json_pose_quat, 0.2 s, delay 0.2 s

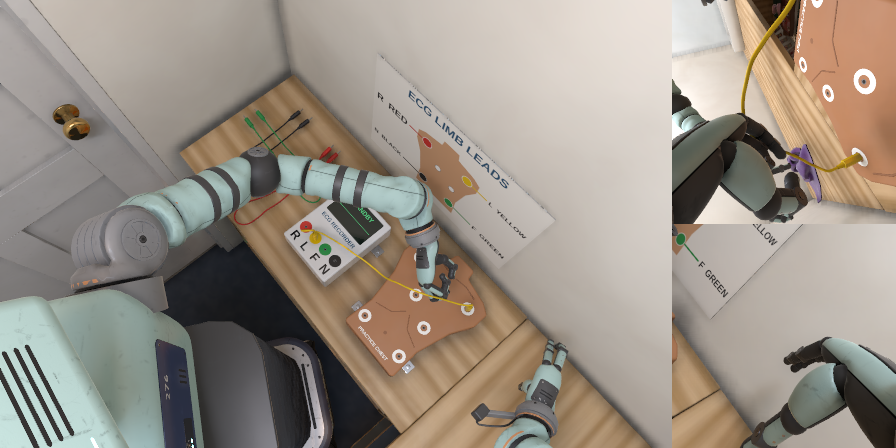R 661 -58 142, 32 28 -91, 68 60 42, 81, tips 13 -10 103, 18 89 104, 3 90 105. L 554 123 146, 69 -46 -56, 58 82 4, 10, tips 14 -23 91, 14 -55 92, 5 -37 63. Base. Camera 317 -25 1056, 5 34 -94, 97 -23 -3
{"right": {"position": [0.661, -0.058, 0.142], "rotation": [0.088, 0.403, 0.889, 0.197], "gripper": 0.081, "thumb": [0.013, -0.010, 0.103], "index": [0.018, 0.089, 0.104], "middle": [0.003, 0.090, 0.105]}, "left": {"position": [0.554, 0.123, 0.146], "rotation": [0.449, 0.277, 0.840, -0.126], "gripper": 0.010, "thumb": [0.014, -0.023, 0.091], "index": [0.014, -0.055, 0.092], "middle": [0.005, -0.037, 0.063]}, "base": [0.000, 0.000, 0.000]}

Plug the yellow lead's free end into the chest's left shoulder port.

{"left": {"position": [0.494, 0.215, 0.161], "rotation": [0.339, 0.342, 0.873, -0.077], "gripper": 0.011}}
